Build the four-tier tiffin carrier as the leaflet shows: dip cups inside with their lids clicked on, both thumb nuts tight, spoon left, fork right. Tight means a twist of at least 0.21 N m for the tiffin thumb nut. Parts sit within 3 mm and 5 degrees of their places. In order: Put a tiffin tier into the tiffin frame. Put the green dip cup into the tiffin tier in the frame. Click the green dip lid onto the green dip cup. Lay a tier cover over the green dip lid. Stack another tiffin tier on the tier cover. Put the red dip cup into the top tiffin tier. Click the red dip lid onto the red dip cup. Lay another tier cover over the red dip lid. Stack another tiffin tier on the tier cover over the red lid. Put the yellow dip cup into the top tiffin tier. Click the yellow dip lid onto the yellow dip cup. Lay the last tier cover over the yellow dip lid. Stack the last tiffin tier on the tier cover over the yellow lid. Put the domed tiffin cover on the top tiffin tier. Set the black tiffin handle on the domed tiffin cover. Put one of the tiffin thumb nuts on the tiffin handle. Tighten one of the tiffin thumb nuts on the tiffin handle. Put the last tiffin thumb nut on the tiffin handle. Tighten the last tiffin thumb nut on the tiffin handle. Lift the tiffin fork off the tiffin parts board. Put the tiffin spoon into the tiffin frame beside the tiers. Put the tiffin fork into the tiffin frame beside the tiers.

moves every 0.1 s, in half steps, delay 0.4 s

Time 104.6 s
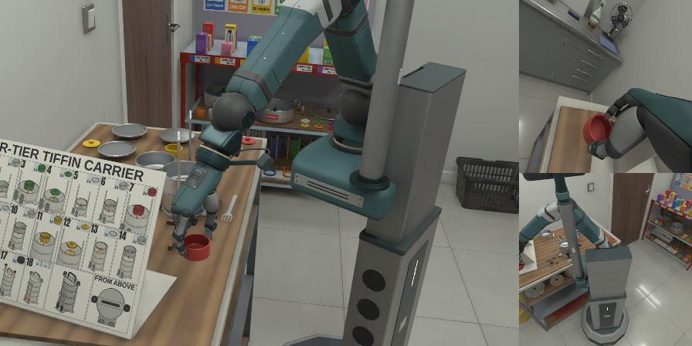C527 R476634455504600501435503424031t515514624i515576625m506545563e537537539

R509432592509518488500
R511446603508518490500
R511458609508518491500
R513474613508516493500
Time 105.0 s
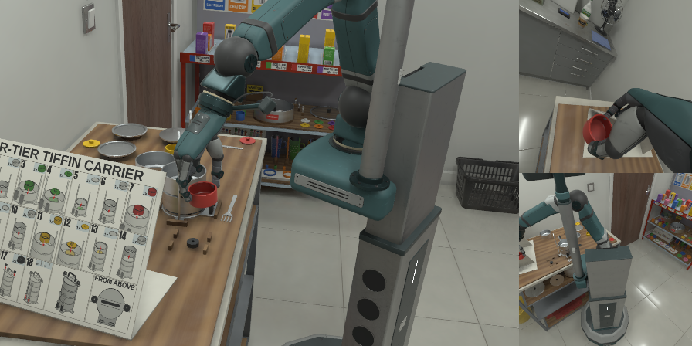C527 R477614467511599504429511431031t515514624i514576625m506545563e545530550

R510486617507516495500
R507500620507516497500
R503512621506516499500
R497526618503516503500
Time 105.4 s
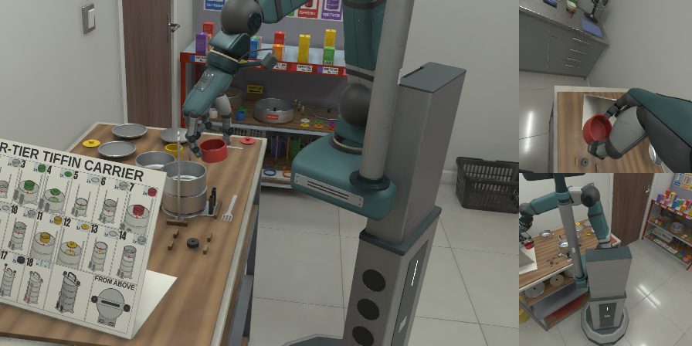C527 R480602486519598506422519441031t515514624i514576625m506545563e554526563

R491538617503516505500
R484550611502516509500
R477560606502518511500
R467570597501518513500
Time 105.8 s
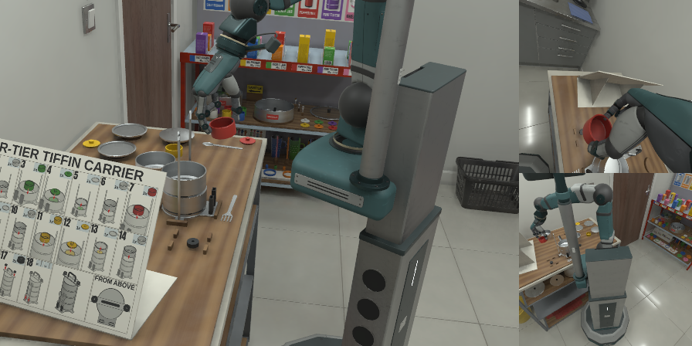C527 R483602513521597507415522452031t515514624i514576625m506545563e567524575

R457578587501518513500
R450584573499518512500
R446586562497518512500
R440588553497518514500
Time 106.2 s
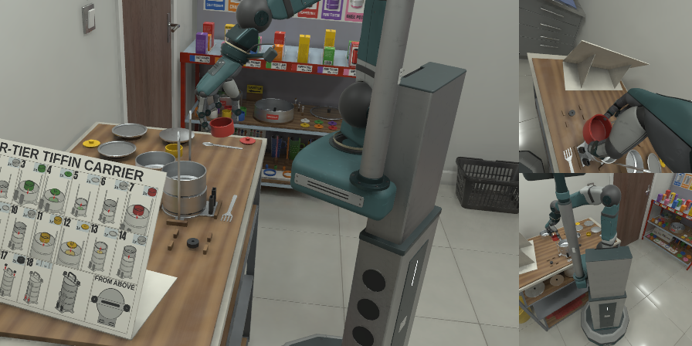C527 R480610531517598506409518461031t515514624i514576625m506545563e572524577

R437588544495518513500
R444576533496516511500
R456560523496512507500
R476534515
